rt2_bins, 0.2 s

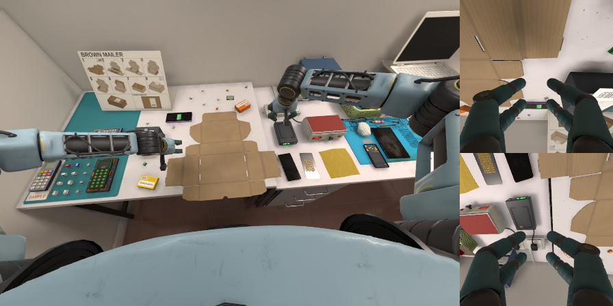R 563 -259 1001, 31 -20 -93, 15 98 -16, 30, tips 19 -23 131, 19 23 131, -19 23 131, -19 -23 131. L 501 223 897, 47 0 -88, 0 100 0, 30, tips 19 23 131, 19 -23 131, -19 -23 131, -19 23 131. Base. Camera 121 -5 1484, 49 -4 -87, -8 -100 0

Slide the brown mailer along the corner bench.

0 101 145 87 144 116 147 186 128 128 128 128 128 128 128 128 128 128 128 128 128 128 128 128 128 128 187 128 128 128 128 128 128 128 128 128 128 128 128 128 128 128
